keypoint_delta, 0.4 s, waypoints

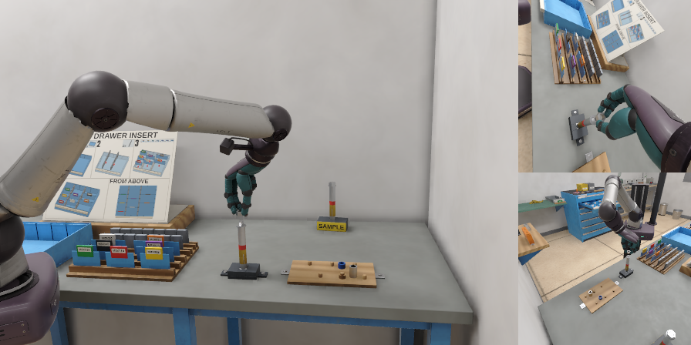R -56 305 999, 0 100 0, -61 0 79, 13, tips 15 32 124, 24 61 125, 6 59 125, -10 43 56, -22 42 51. Base. Camera 473, -1 21 98, 100 4 0

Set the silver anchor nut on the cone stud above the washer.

R501516500491500511507500491t501511497i499493498m500497499r500500500l501499500 B500500500
